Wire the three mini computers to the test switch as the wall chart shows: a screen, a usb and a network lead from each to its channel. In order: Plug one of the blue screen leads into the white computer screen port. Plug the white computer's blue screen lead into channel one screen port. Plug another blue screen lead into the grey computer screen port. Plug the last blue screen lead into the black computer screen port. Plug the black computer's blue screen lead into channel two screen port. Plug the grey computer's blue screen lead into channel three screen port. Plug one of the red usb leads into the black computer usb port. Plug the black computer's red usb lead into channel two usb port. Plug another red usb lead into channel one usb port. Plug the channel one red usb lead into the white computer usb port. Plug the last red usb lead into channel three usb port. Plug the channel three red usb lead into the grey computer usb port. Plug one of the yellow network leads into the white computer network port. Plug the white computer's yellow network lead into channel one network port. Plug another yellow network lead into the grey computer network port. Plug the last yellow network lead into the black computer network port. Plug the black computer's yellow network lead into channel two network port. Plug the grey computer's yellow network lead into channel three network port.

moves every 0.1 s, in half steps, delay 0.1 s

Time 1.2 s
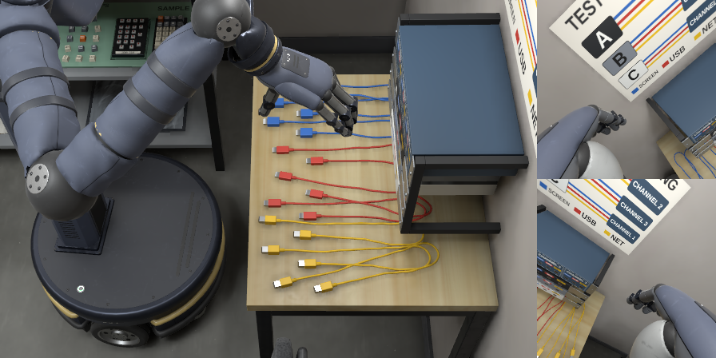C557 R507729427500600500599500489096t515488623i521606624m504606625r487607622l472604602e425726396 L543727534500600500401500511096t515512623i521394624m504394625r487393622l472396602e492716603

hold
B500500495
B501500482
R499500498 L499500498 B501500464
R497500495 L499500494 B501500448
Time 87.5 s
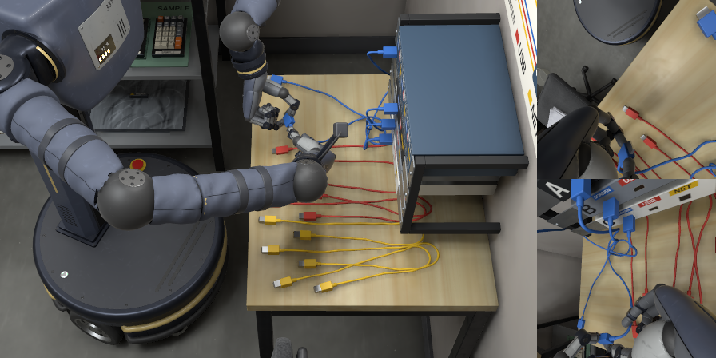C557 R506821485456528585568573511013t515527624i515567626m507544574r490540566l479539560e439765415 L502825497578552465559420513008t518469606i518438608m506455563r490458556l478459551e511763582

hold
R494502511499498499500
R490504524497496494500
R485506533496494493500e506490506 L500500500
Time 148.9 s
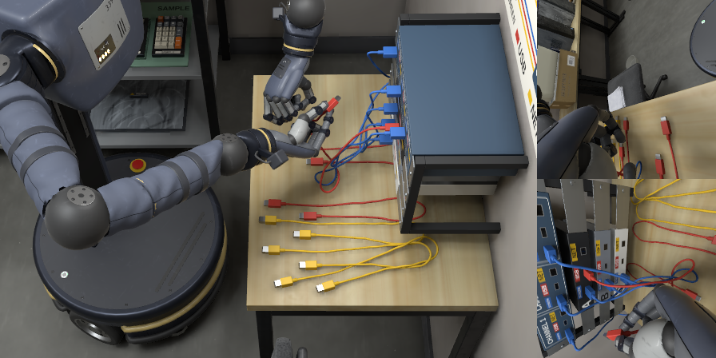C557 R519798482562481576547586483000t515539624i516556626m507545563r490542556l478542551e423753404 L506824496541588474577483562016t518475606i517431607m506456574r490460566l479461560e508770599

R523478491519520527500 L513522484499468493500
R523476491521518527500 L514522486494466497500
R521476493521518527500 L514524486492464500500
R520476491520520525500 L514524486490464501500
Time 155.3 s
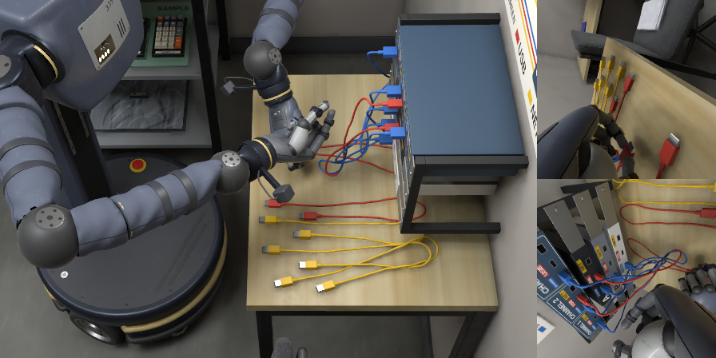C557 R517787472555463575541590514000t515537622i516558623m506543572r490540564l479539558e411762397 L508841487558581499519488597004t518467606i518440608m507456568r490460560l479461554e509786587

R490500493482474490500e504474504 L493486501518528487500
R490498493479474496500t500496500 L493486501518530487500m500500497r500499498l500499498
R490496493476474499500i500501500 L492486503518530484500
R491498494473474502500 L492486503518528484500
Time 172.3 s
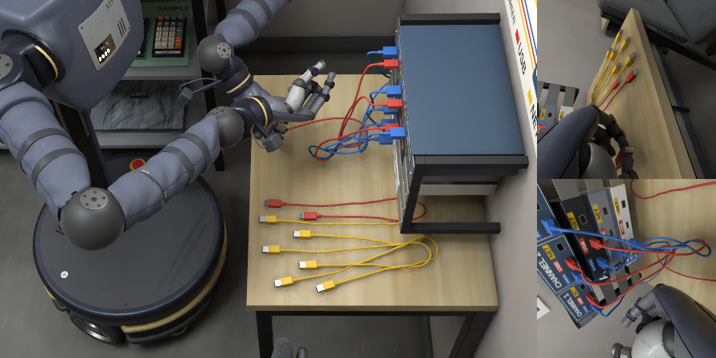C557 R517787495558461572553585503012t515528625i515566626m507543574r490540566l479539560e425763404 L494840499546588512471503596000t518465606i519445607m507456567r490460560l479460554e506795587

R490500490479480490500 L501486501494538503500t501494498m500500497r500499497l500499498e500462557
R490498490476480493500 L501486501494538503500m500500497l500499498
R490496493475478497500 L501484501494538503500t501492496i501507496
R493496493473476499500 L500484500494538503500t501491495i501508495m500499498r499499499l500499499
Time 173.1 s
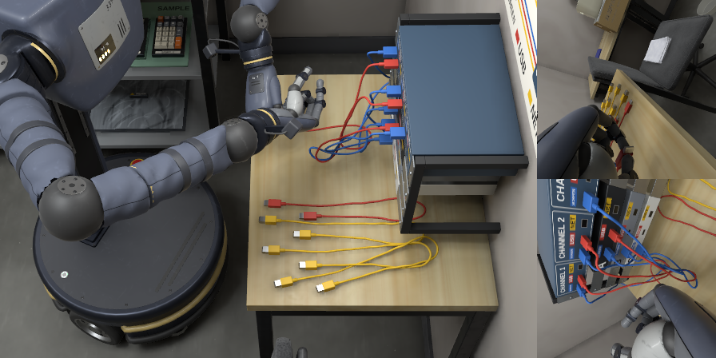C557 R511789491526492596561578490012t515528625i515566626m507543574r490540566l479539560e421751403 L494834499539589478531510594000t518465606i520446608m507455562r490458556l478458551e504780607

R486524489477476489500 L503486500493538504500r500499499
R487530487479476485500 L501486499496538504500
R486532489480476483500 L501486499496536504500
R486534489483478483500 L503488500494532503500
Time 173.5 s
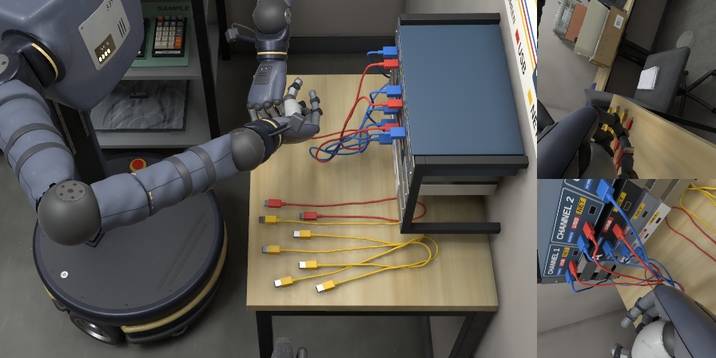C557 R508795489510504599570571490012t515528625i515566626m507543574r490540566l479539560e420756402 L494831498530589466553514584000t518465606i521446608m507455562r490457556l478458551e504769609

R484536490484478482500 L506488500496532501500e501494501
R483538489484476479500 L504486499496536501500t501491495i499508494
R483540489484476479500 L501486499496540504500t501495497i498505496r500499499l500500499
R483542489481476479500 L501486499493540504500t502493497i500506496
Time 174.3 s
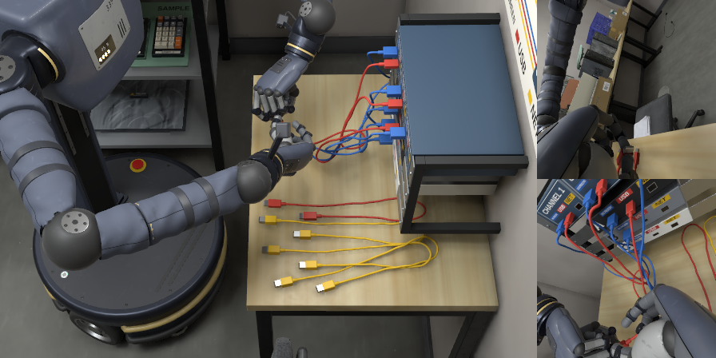C557 R499814484480532593590544505012t515528625i515566626m507543574r490540566l479539560e419770400 L495824497501586449589523540000t518465606i520445608m507455562r490457556l478458550e505777606

R493516496494490492500 L503488497496538501500t501492496i500508495
L504486496496538501500t501495498i499505497
L503490497497534503500
L503490497497526503500t501494497
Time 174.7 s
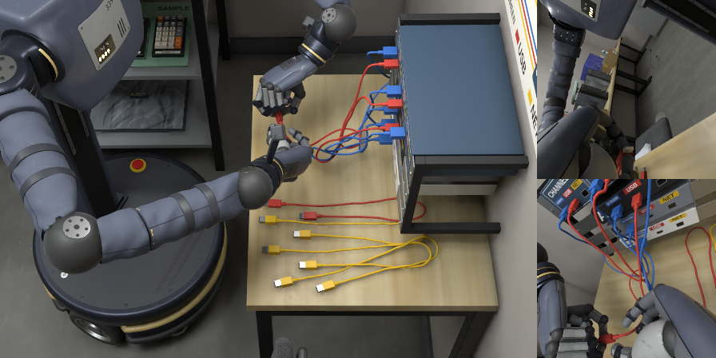C557 R499816484478534591590542507012t515528625i515566626m507543574r490540566l479539560e418772400 L495822496487584448595525517000t518465606i519445608m507455562r490457556l478458550e507779598

L501494499499516501500
hold
hold
hold
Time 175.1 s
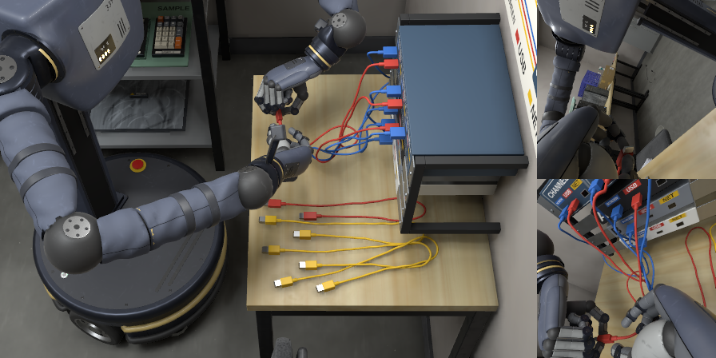C557 R499816484478534591590542507012t515528625i515566626m507543574r490540566l479539560e418772400 L495821496483584448596526510000t518465606i519445608m507455562r490457556l478458550e508780595

R499500501
R497506509504498499500
R496510518508496497500
R493516530511496497500
R493516535511496497500t500505500i500495500
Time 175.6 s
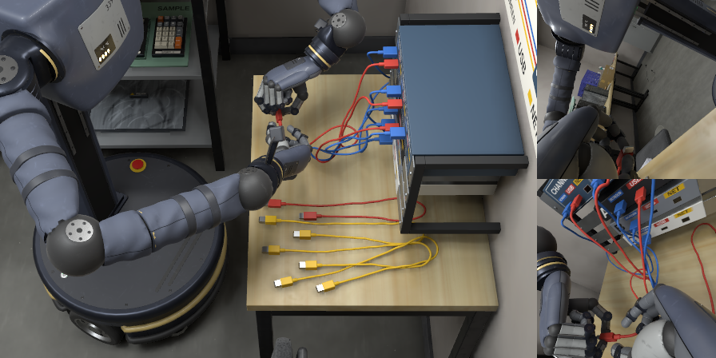C557 R498817487476529593591540511012t515528625i515566626m507543574r490540566l479539560e419776401 L495821496483584448596526510000t518465606i519445608m507455562r490457556l478458550e508779595

R492514534t500506500
R495508526i500494500
R494504514501500499500t500505500i501494500
R497500506503500500500t500505500i501494500
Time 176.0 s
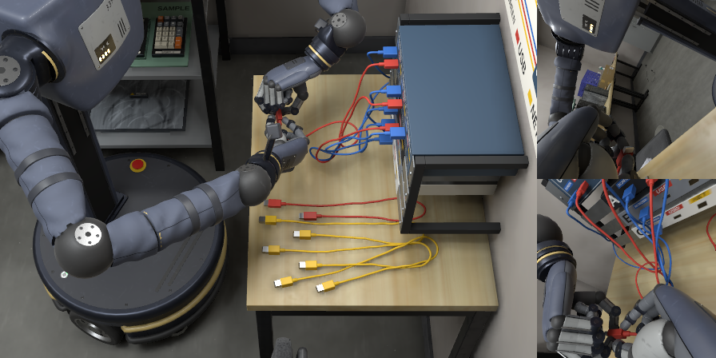C557 R496819493475526593591539513002t515534625i516559626m507543574r490540566l479539560e420780402 L495821496483584448596526510000t518465606i519445608m507455562r490457556l478458550e508779595

Rt499505500i500499500 Li501506497
Rt500505500 Lt501492497i502507496
Rt500502500i500497499 Lt501491496i502509495
Rt501513495i503483494m500500499r500500499l500500499 Lt501490495i502510494
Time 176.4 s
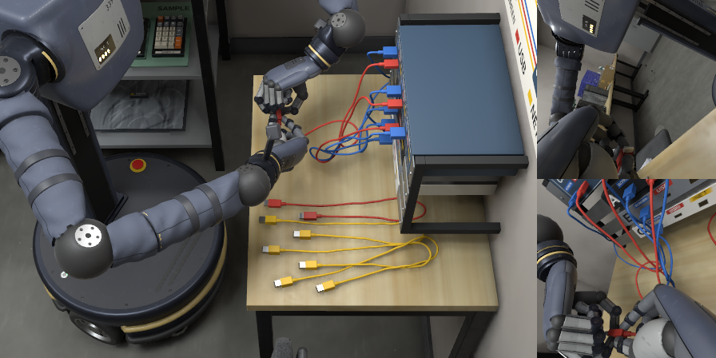C557 R496819493475526593591539513000t515537625i515560626m507543574r490540566l479539560e420780402 L495821496483584448596526510000t518465606i520445608m507455562r490457556l478458550e508779595

R500500500503502500500t503526488i506470487m500500497r500500497l500500497 Lt501489494i501511493
Rt505535482i508463480 Lt501491495i501509494
R500500500t505534482m500500497r500500497 Lt500497499i500503499
Rm500500497r500500497l501501497 L500502500497500500500t500501500i499499500
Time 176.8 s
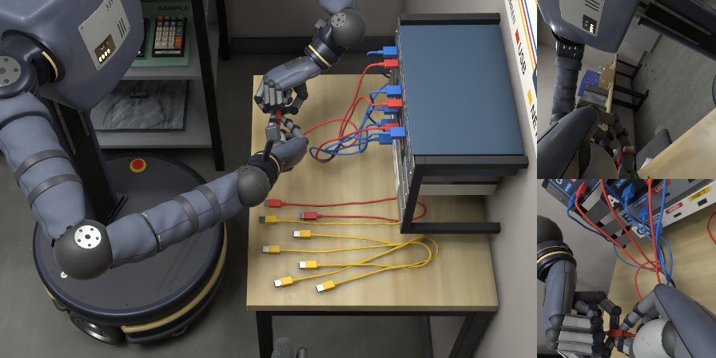C557 R496819493476525594591539513000t515538624i516556626m507543571r490540563l479539557e420781402 L495821496483584448596526510000t519464606i521445608m507455562r490457556l478458550e508779595

Rm500500497 Lt500503500i499498500
Rm500500497r500500497 Lt500504501i500497500
Rm500500497r500501497l500500498 Lt500505501i499496500
L499498501t499508502i498491500m500501505r500502503l501502502
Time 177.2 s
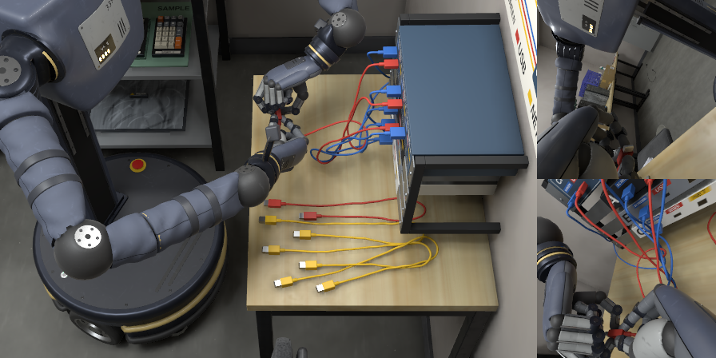C557 R496819493476525594591539513000t515539624i516556626m507543567r490540560l479540554e420781402 L495821496483583447596526510004t518467606i520442608m507455562r490457556l478458550e508780596

Rm500500497r500501497l500500498 L501488507t499509502i498493500m500501506r500501503l501502505
L504474516t499506501m500499507r500501505l501503505
L507462524t500499500i499499500m500500506r500501503l500501506e497476520
Rm500501498r500501498l500501499 L507458527t500497499m499500505r500503504
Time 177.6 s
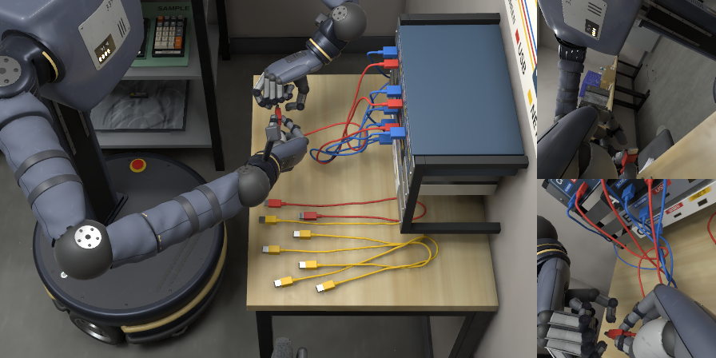C557 R496819493476525594591539513000t515539624i516556626m507544565r490541557l479540552e420781402 L496816499483583447596526510015t517475607i518435608m507455570r490458561l479461556e507777599

L507464521503500500500t500497499m499501504r500502504
L504476516t500498499r500501504l501500502
L501488507r500500502
L501496501r500500502
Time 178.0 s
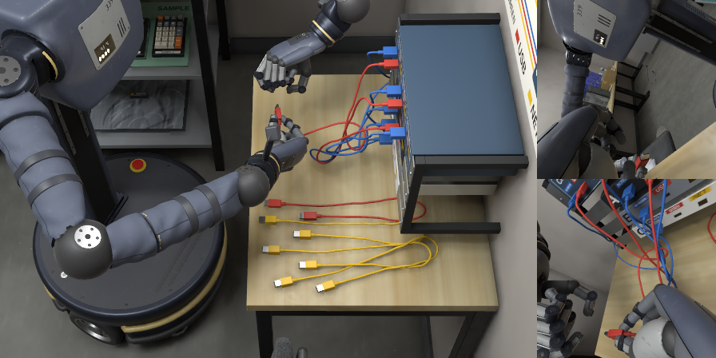C557 R496819493476525594591539513000t515539624i516556626m507545563r490542556l478541551e420781402 L497811503483584448596526510011t518471606i518435608m506456574r490460565l479461559e507774601

hold
L500500500
Lr500499500
hold
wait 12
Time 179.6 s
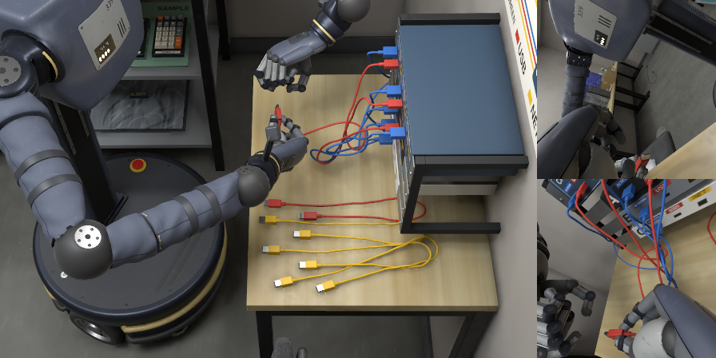C557 R496819493476525594591539513000t515539624i516556626m507545563r490542556l478541551e420781402 L497811503483584448596526510010t518471606i518435608m506456574r490460566l479461559e507774601

hold
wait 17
R503502494503504506500 L497502497501494496500t500502500i500498499
R508504486509512511500 L494504492506488489500
R514506477513520515500 L493506487508480483500
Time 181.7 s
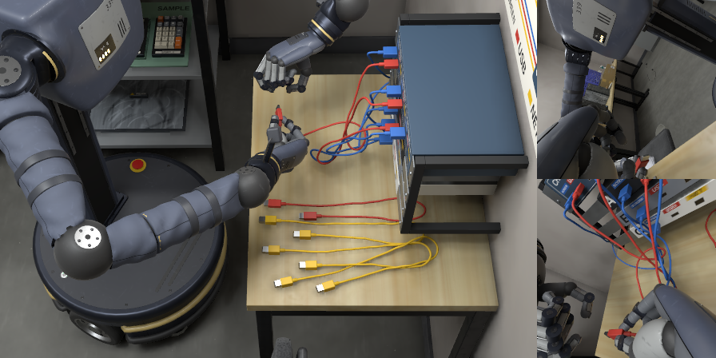C557 R498820491480520596589544510000t515539624i516556626m507545563r490542556l478541551e419782401 L497812502491586450596520517013t518472606i518433607m506456574r490460566l479461559e507774602

R517506472516524521500 L489510483510474479500
R518508470517526522500 L489512483511470477500e500464506
R518508473519526524500 L490510482511470474500e501462499
R518508473519526524500 L491510483511472474500e503462489
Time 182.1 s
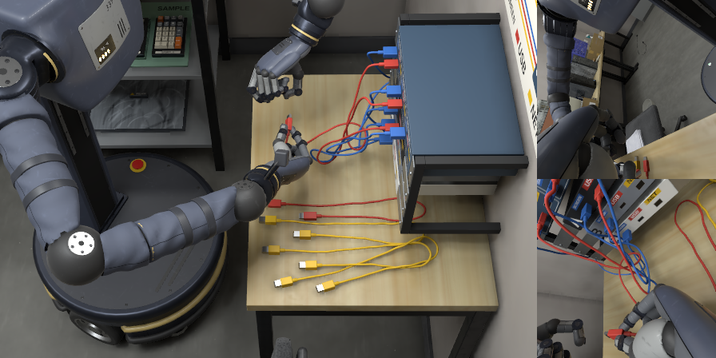C557 R502821486495507600583556501000t515539624i516556626m507545563r490542556l478541551e416784400 L496814498513589457593503536013t518473606i518433607m506456574r490460566l479461559e507767603

R517508472517526522500 L490512482511472477500e504460487
R517510472517526522500 L490514482511470480500
R518508473517526522500 L490512482508468483500
R518506473519526524500 L491512480506468486500
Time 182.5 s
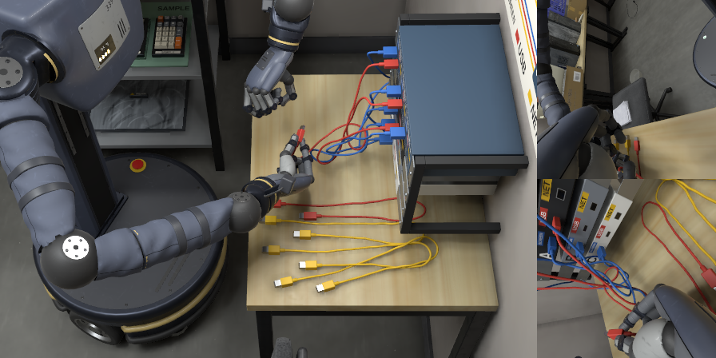C557 R507822480514494599571570494000t515539624i516556626m507545563r490542556l478541551e414784399 L495817495535588469582486555013t518473606i518433607m506456574r490460566l479461559e508759598

R518506473517526525500 L491514483504468487500
R518506473516526524500 L491512483501468490500
R517506474517526522500 L493512482499466493500
R517506474517526522500 L494512480494464497500e505494469
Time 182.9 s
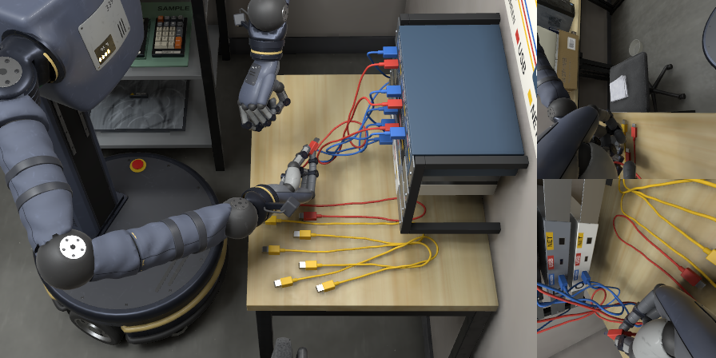C557 R511823474535486593556582492000t515539624i516556626m507545563r490542556l478541551e413782398 L494820491548586481566480573013t518473606i518433607m506456574r490460566l479461559e509755591

R518506476517526522500 L494514483492464500500e505510472
R518506476517526522500 L494512483490464501500
R518506476519526524500 L494512483489464503500
R518504476517526525500 L496512482487464504500
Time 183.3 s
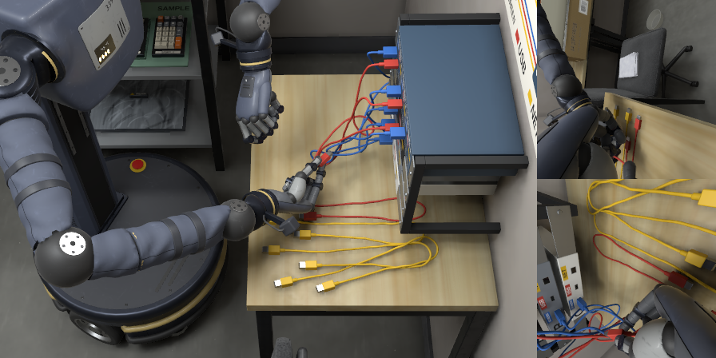C557 R516824468555482582540592494000t515539624i516556626m507545563r490542556l478541551e414779398 L493822488551585488544486589013t518473606i518433607m506456574r490460566l479461559e510758585

R521504476516528524500 L496512482486462506500
R525504480517526522500 L496512484486462506500
R531504483517526522500 L496512484487464504500
R542500491517526522500 L497510486489472503500
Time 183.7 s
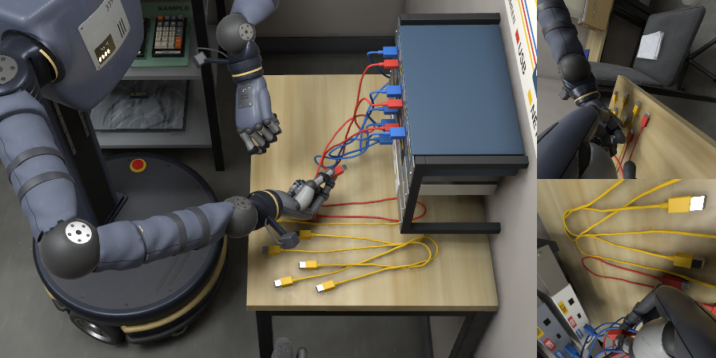C557 R522825463572483567522597500000t515539624i516556626m507545563r490542556l478541551e418773400 L492825484550586494518496598013t518473606i518433607m506456574r490460566l479461559e512767580

R555500498517526522500 L497508489492480503500
R562500508517526525500 L499504496496488501500
R562498516516526524500 L500502500
R547496535514524520500
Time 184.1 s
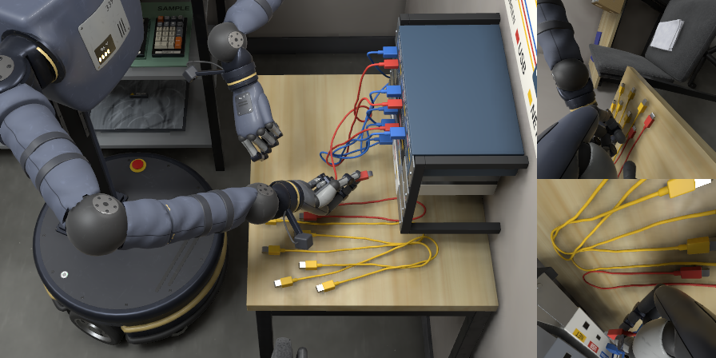C557 R535826463586490550506599510000t515539624i516556626m507545563r490542556l478541551e431765408 L492826483550587496508500600013t518473606i518433607m506456574r490460566l479461559e512771577

R530498552513520518500
R516498552510516515500
R507498541507512510500
R502500521
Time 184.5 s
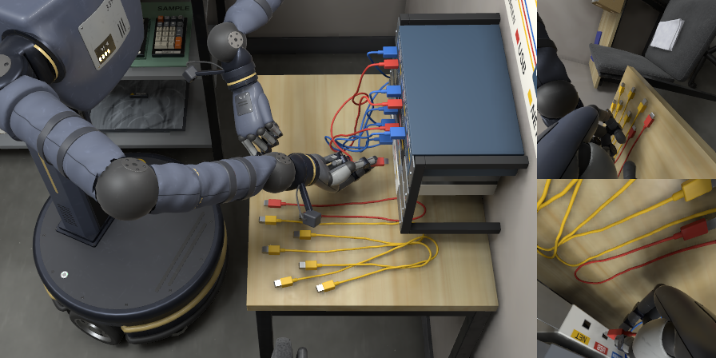C557 R540826473592496538497598518000t515539624i516556626m507545563r490542556l478541551e440758417 L492826483550587495509500600013t518473606i518433607m506456574r490460566l479461559e512771577

R500498506
hold
R499500501
hold
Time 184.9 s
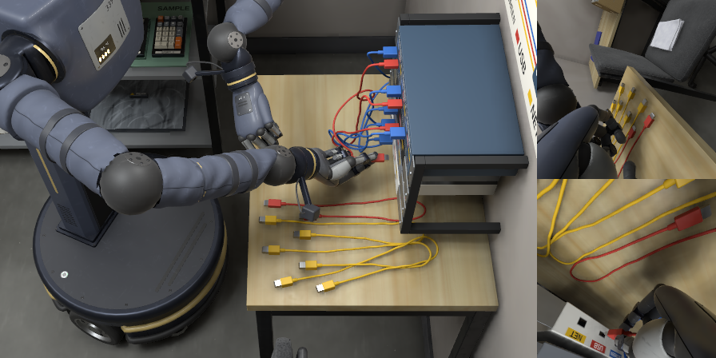C557 R540825473593496538497598518000t515539624i516556626m507545563r490542556l478541551e441758417 L491826483550587495509500600013t518473606i518433607m506456574r490460566l479461559e512771577

R506500503497500500500
R513500501496500501500
R516500501496500501500
R514500500
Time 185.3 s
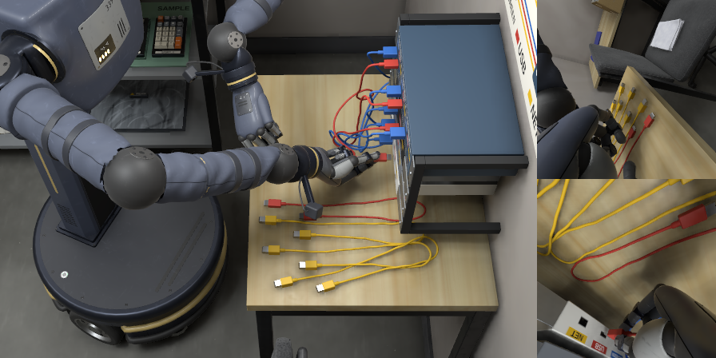C557 R542826474592498538496599516000t515539624i516556626m507545563r490542556l478541551e443757420 L492826483550587495509500600013t518473606i518433607m506456574r490460566l479461559e512771577

R513498498
R511498497
hold
hold
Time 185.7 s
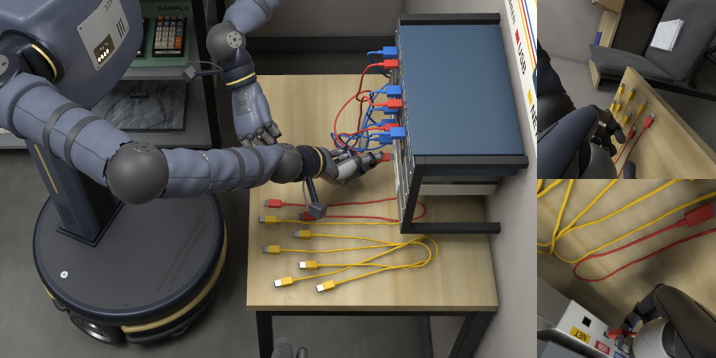C557 R543826474592498538496599516000t515539624i516557626m507545563r490542556l478541551e443756421 L491826483550587495509500600013t518473606i518433607m506456574r490460566l479461559e512771577

hold
R503498500
R497498500
R496498499
hold
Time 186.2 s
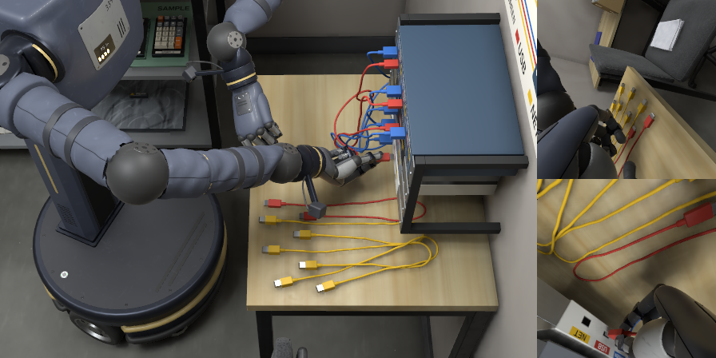C557 R543826474592498538496599516000t515539624i516557626m507545563r490542556l478541551e443756420 L492826483550587495509500600013t518473606i518433607m506456574r490460566l479461559e512771577

R500500497
R506500497
R510500499
R511500500
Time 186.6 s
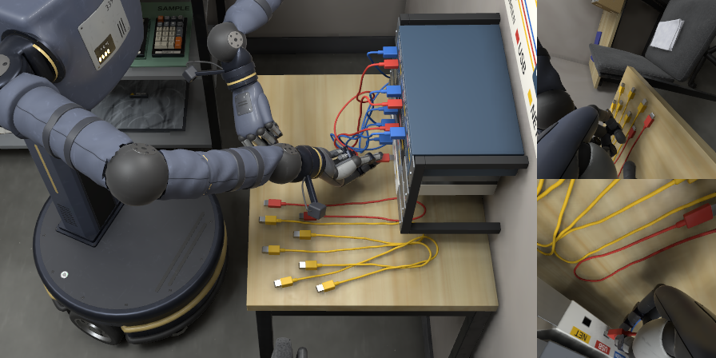C557 R543826473592498538496599516000t515539624i516557626m507545563r490542556l478541551e443756421 L491826483550587495509500600013t518473606i518433607m506456574r490460566l479461559e512771577

hold
R507498499
hold
hold
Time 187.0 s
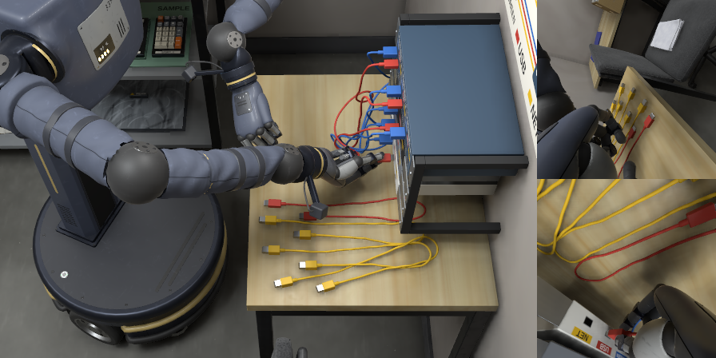C557 R543826473592498538496599516000t515539624i516557626m507545563r490542556l478541551e443756421 L491826483550587495509500600013t518473606i518433607m506456574r490460566l479461559e512771577

R508498497504502499500
R513496496507502499500
R518496496506500500500
R524496496
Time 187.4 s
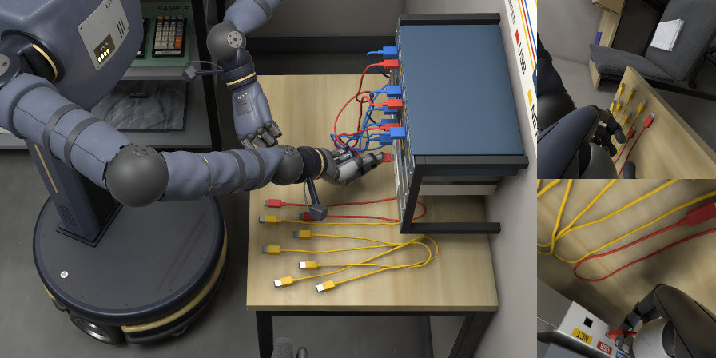C557 R544825473592497538496598519000t514540624i516557626m507545563r490542556l478541551e443758420 L491826483550587495509500600013t518473606i518433607m506456574r490460566l479461559e512771577

R528496497
R530494496
hold
hold
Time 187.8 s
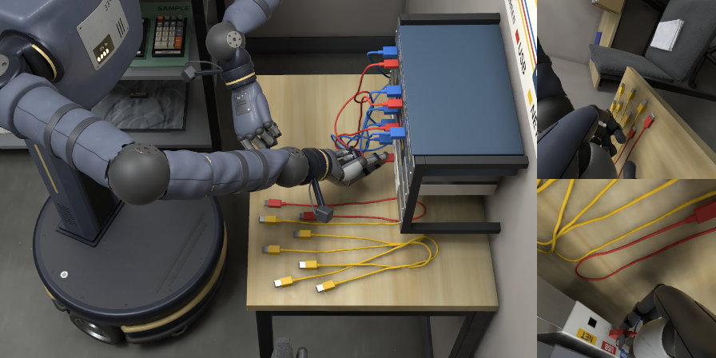C557 R545825473592497539495598519000t514540624i516557626m507545563r490542556l478541551e444758421 L491826483550587495509500600013t518473606i518433607m506456574r490460566l479461559e512771577

R521496496
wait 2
R513496496
R506496497
R500496500
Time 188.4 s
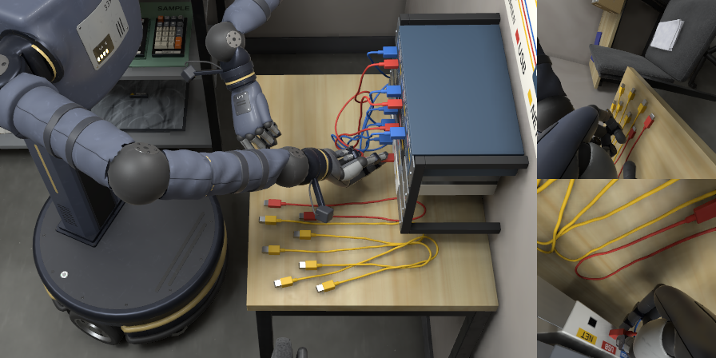C557 R545825473592497538495598519000t514540624i516557626m507545563r490542556l478541551e444758421 L491826483550587495509500600013t518473606i518433607m506456574r490460566l479461559e512771577

R497496500t505531484r499501500l500501500
R497496500t504521490i505476488m500500502r500500501l500500501
R497496500500502500500t501498498i501499497m500500504r500499506l501497503
Rt500480501i499516500m499499509l501497506
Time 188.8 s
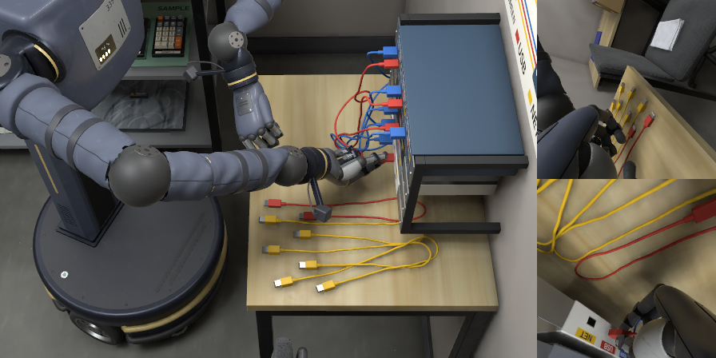C557 R545825473593497538496598519000t515539624i516558626m507545565r490542558l478541552e444757421 L492826483550587496509500600013t518473606i518433607m506456574r490460566l479461559e512771577

Rt500477501i499519500m499499509r500498508l501498506
R497498500500502500500t500479501i499520500m499500507r500499506
R496500501t500492500i499508500m500500505r500499505l500501503
R480500500499498499500t500499500i500501500m500500504r500500502l500500501
